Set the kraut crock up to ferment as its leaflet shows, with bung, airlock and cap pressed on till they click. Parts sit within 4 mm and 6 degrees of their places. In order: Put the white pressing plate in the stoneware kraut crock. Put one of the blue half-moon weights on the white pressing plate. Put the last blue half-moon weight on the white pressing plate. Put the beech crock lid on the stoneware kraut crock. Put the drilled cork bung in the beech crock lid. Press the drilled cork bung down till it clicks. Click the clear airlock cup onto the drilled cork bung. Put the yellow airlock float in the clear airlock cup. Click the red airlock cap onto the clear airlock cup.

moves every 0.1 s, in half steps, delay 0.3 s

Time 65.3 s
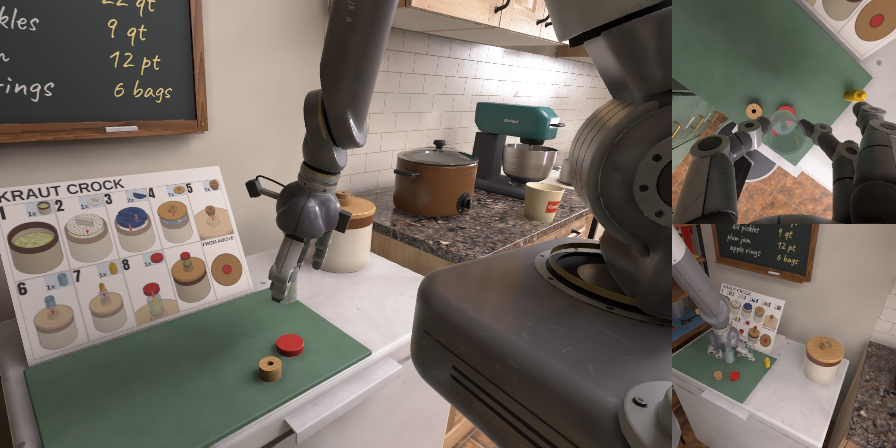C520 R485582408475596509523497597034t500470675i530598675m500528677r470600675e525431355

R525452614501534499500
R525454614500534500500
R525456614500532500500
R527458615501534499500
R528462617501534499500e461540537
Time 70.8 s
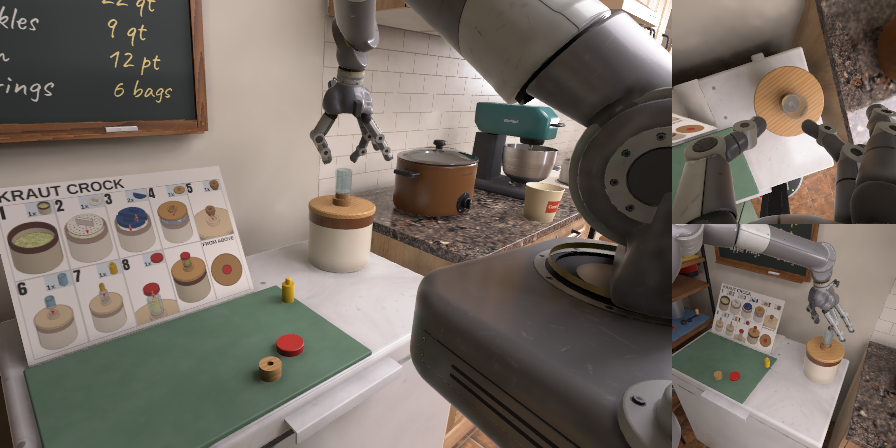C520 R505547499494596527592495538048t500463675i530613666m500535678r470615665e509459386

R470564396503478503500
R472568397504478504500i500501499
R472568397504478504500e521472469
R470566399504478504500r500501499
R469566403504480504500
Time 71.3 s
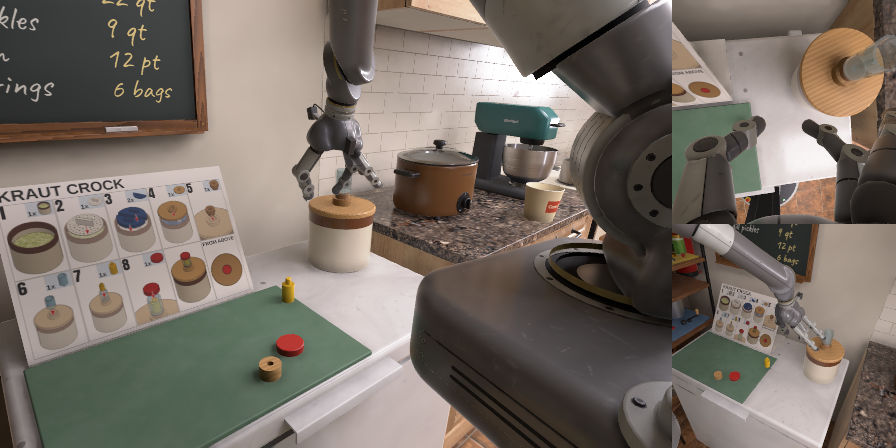C520 R496563470485594530583495556049t500463676i530624658m500535678r470624657e510445367

R475564427501484504500
R479562451501488504500r500502498
R481554474500492503500
R486544494
R491530503
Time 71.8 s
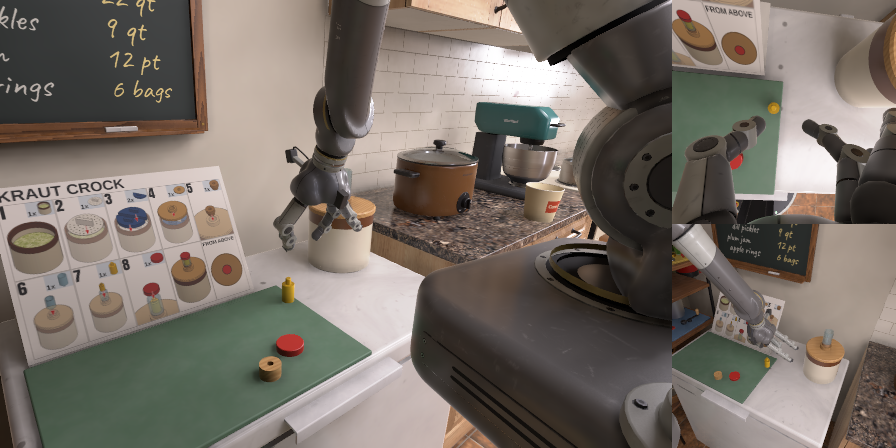C520 R488581446476592531571495570049t500463676i530624657m500535678r470623659e517439365

R496512504
hold
hold
hold
R500500500
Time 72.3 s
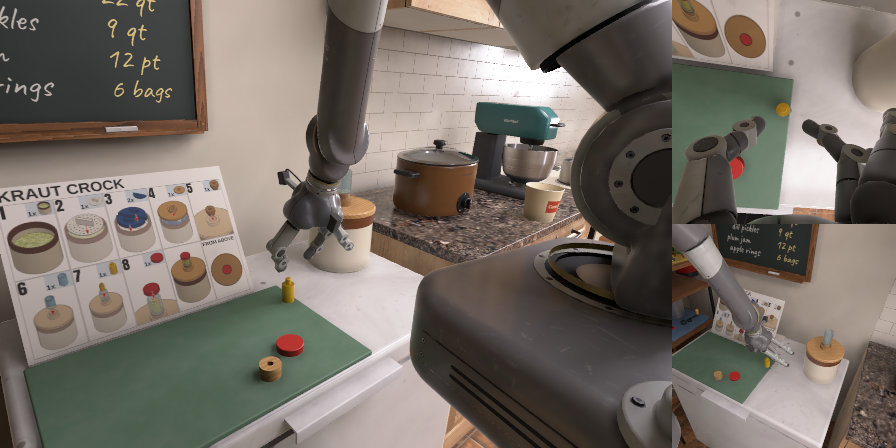C520 R485590444474592530569496572049t500463676i530624657m500535678r470623659e517443372

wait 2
R500504500t500501500r500502498
R494520506500498500500t500505500m500496501
R490538512501498501500t500506500
R487550515m500495500e461542520
R484550515t500504500m500494500
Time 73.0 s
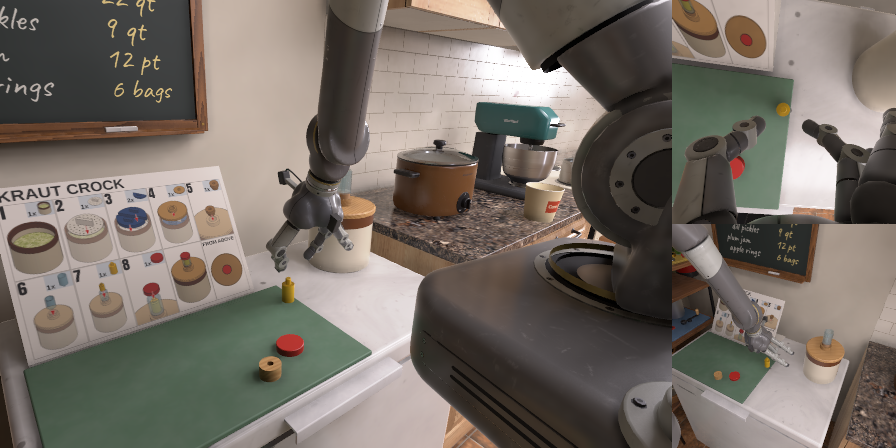C520 R485590444474592530569496572049t500463676i530624657m500535678r470623659e517443372

R487538512t500506498i500498502m500490497r500502498
R493524510t500502500i500501500m500497500r500503497
R498512504r500504496
hold
hold
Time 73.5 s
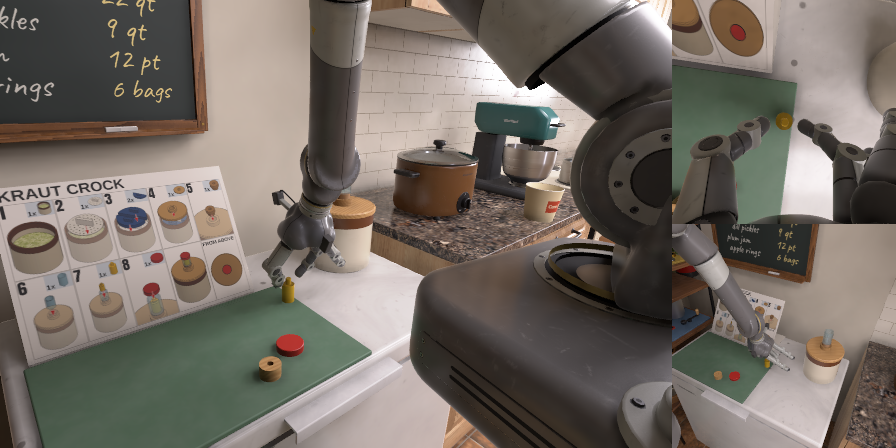C520 R482601447474592530568496573037t500469676i530624657m500529678r470622660e508453378

hold
hold
Rt500505500m500495500r500503497
hold
Rt500505500m500495500
Rt500505500m500495500
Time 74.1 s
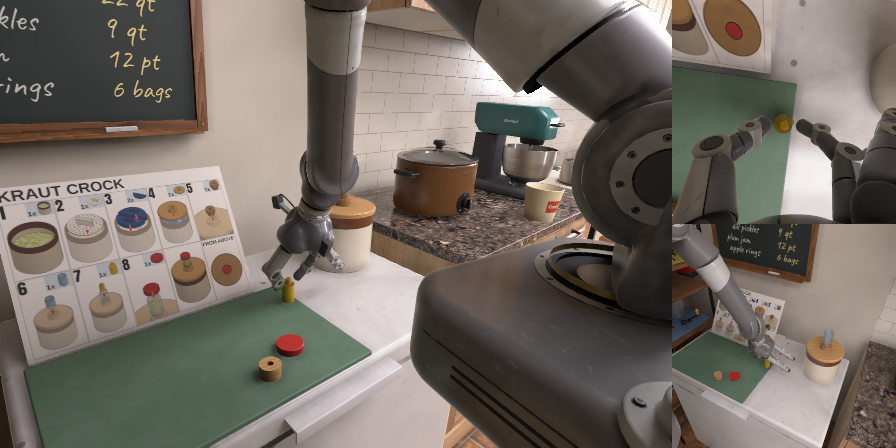C520 R481603448473592530569496573033t500470676i530624658m500527678r470621660e507455378

Rt500505500m500495500
Rt500505500m500495500
Rt500505500m500495500
Rt500505500m500495500
Rt500505500m500495500
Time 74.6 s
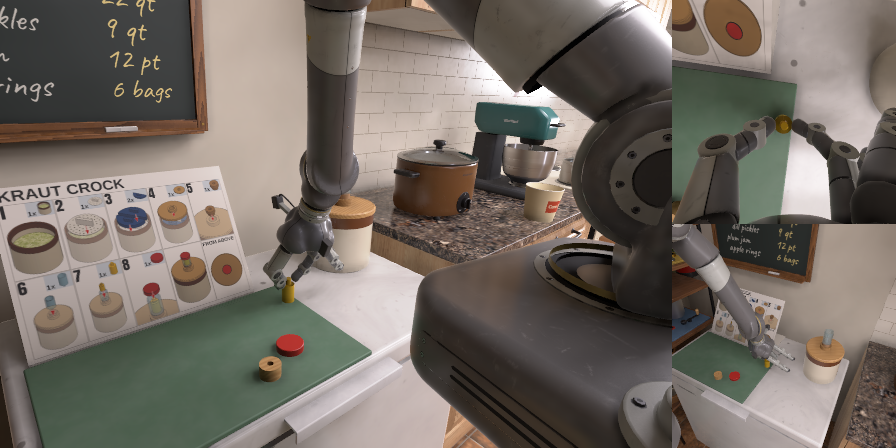C520 R481603448473592530569496573019t500477676i530624658m500520678r470620661e507455378

Rt500505500m500494500
Rt500502499m500496498
Rt500505498i500498501m500491496r500502498
Rt500509496i500494505m500486493r500498502
Rt500510496i500491507m500485494r500494505
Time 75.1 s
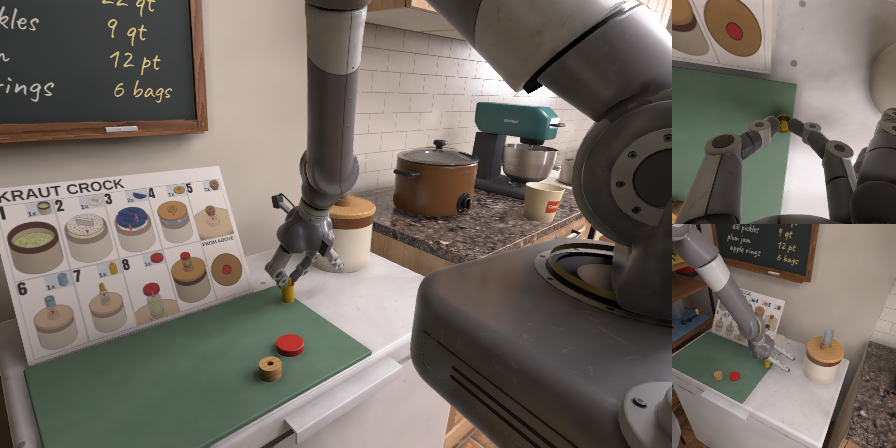C520 R481603448473592530569496573009t500482677i530624658m500515679r470620661e507454378

R500490500t500509497i500492506m500486495r500493505
R500470503t500505498i500495504m500491497r500492506
R503448509500502500500t500504499m500492497r500496503
R507434519500504500500i500503498r500497502e527462477
R508426526500506500500t500505498m500490496r500500499e505470459
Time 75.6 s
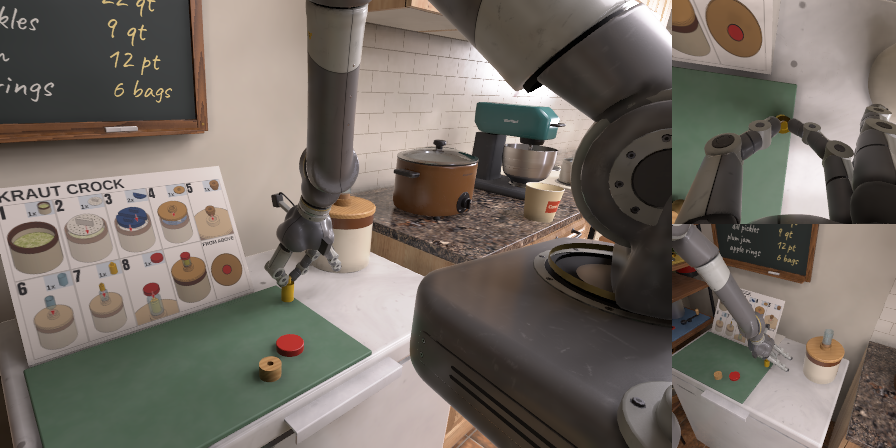C520 R481602448473592530569496573008t500484676i530609669m500514679r470613667e507454378

R509416541499512499500t500506497i500500499m500489495r500499500e493478452
R513404560499516499500t500508497i500499501m500487495r500496502e491486456
R518398568499518499500t500509497i500498501m500486494r500492505e497488465
R518396571500518500500t500510496i500494504m500484493r500492505e495492474
R517394573500518500500i500495503r500493504
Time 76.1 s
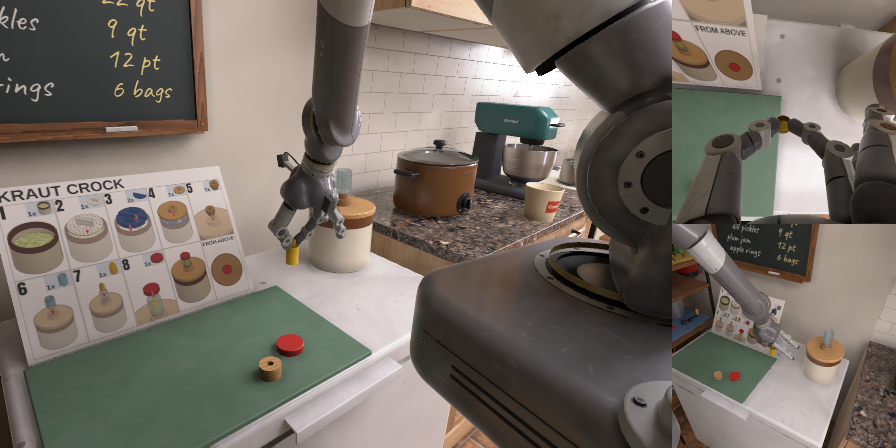C520 R483581456476592532574496567008t500483676i530610669m500514678r470610669e512445370

R515394571500518500500i500496503
R522398576501518499500i500498501r500497501
R528404581500518497500r500497501
R539422590499520499500i500502498r500497501
R550444596500522500500r500496501
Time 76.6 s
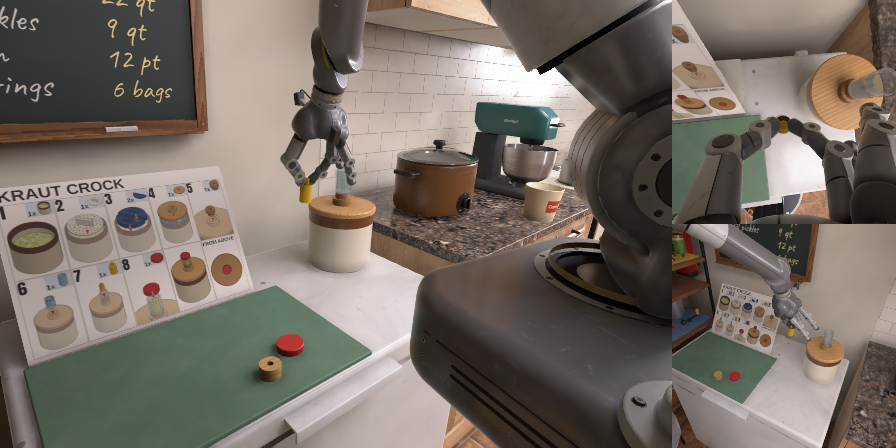C520 R488554474481592535583497555007t500484676i530605672m500514678r470600674e511443364

R560472595501522501500
R564494588501518501500t500508497m500485494r500498501
R553508568501512501500t500509496m500484493
R537512545503508500500
R518508519503504500500
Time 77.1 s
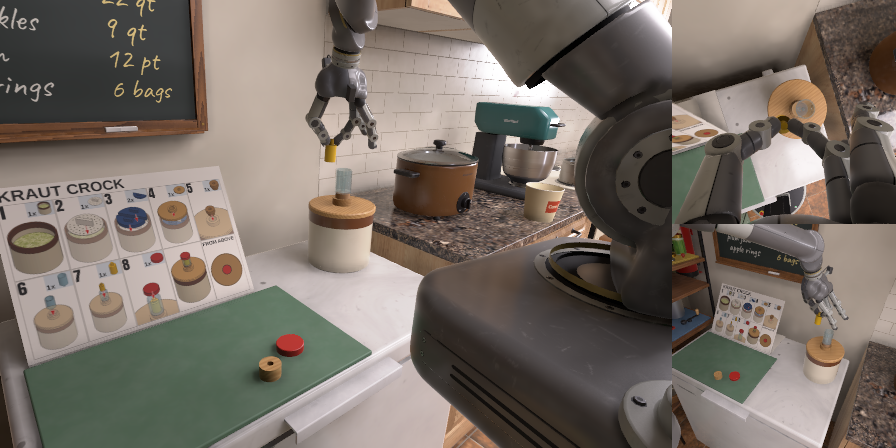C520 R500536498489592538593496537007t500484676i530601675m500514678r470595676e511449376

R504500504t500508497m500486494
Rt500505499m500490496
Rt500503499i500508495m500492497r500503499
Ri500509494r500505498
Ri500509494r500506497
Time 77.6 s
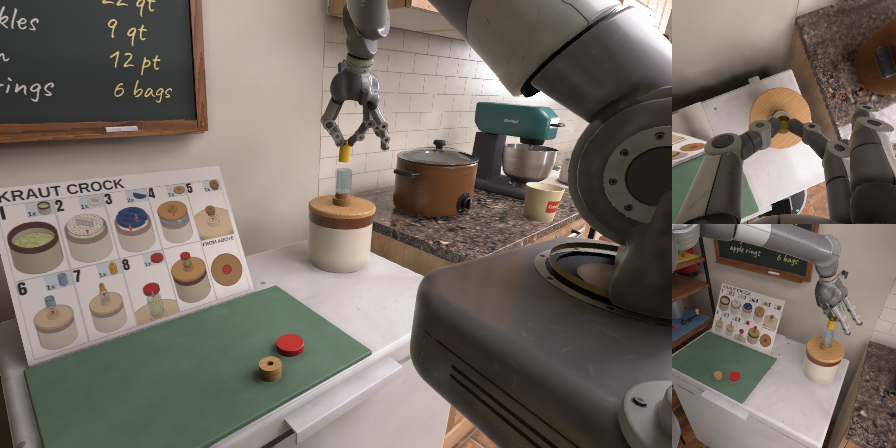C520 R508537509491592539595496531007t500484675i530601674m500514678r470594676e513454386

Ri500507495
hold
Ri500506496r500502499
hold
R500502500
R501512499
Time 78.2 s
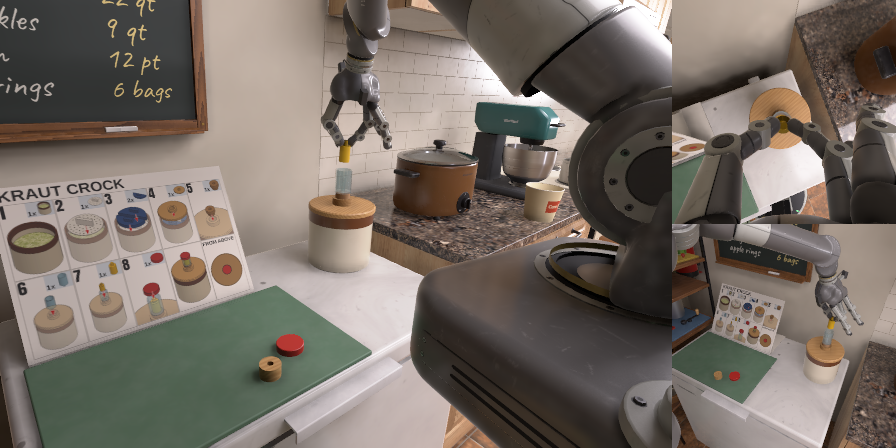C520 R509537509491592539595496531008t500483676i530606671m500514678r470600674e512454385

R503524497500500497500
R501528499
R500530500
R501530501
R501530501e489516503
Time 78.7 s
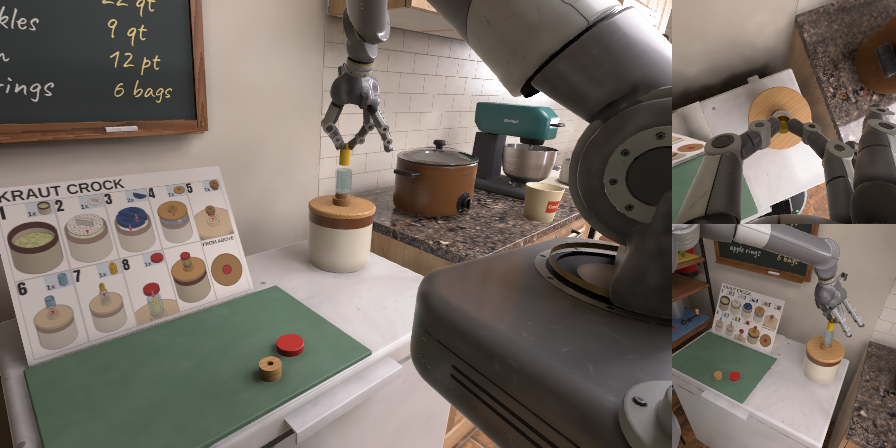C520 R509540509492592539595495531008t500483676i530612668m500514678r470602673e512455386

R499530499e487514501
R499528499e491510503
R501516499e497504503
R503506500e500502500
R500500500e501500499
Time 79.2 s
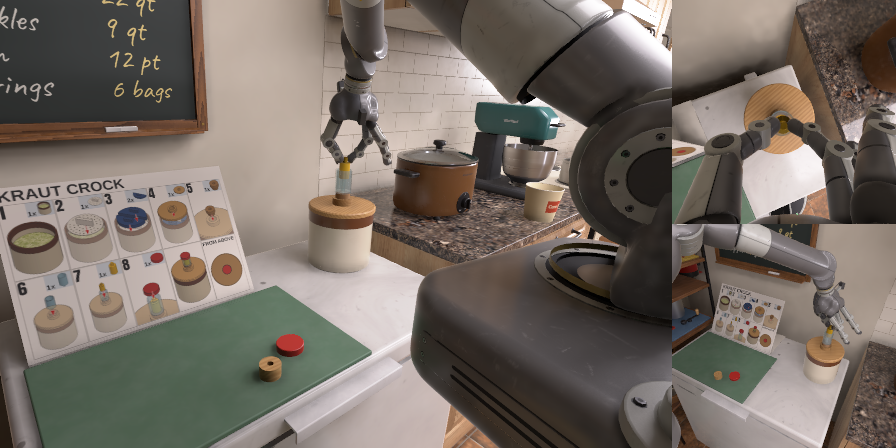C520 R509549509492592539595495531008t500483676i530612668m500514678r470602673e510459387

hold
R500500500
hold
hold
R500498500t500503499m500495498
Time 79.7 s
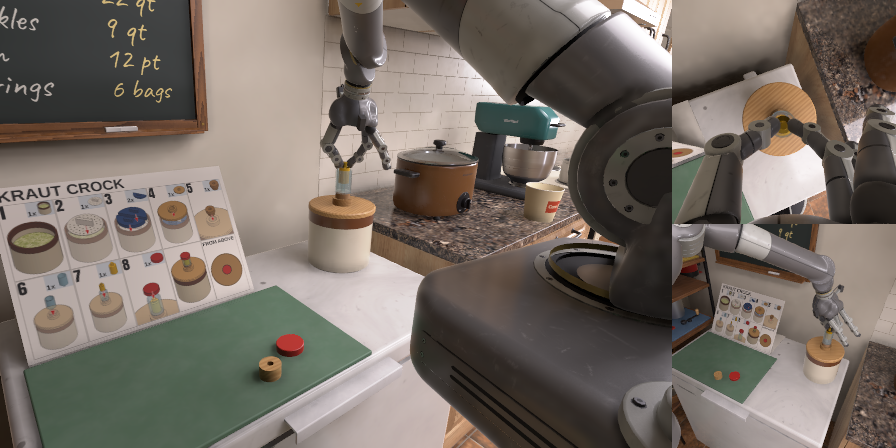C520 R509551509492592539595495531008t500483676i530612668m500514678r470602673e509459387

Rt500501500m500499500
R500496500t500499500m500501500
R500494500t500497500m500503500
R500480494t500496500m500504500
R496470484t500493500i500502498m500507500r500504498
R493476460499498499500t500486500i500507494m500514500r500513492
R488494435494494497500t500479500i500510492m500520500r500516489
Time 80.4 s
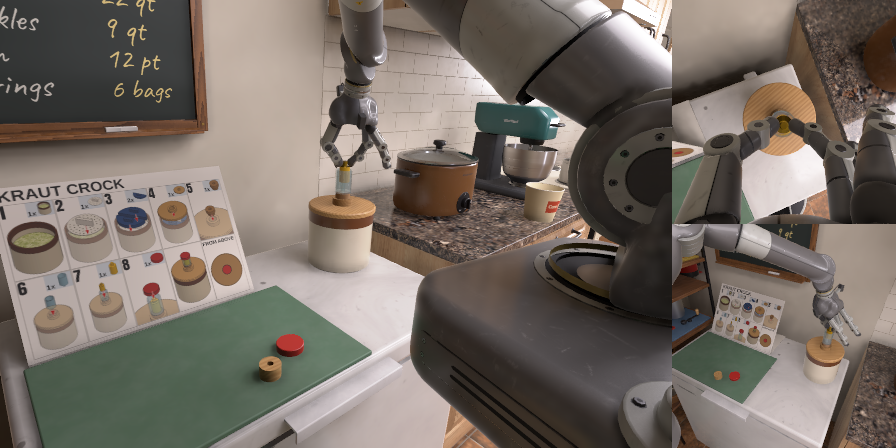C520 R509550509492592539595495531012t500481676i530612668m500517679r470602673e509459387

R481510408493490498500i500512491m500517499r500515489
R479524391490490498500i500508494r500511491
R478532383490490498500i500505495r500507494
R478538383492488497500i500504496r500504497
R479546385490488496500i500505496r500502498
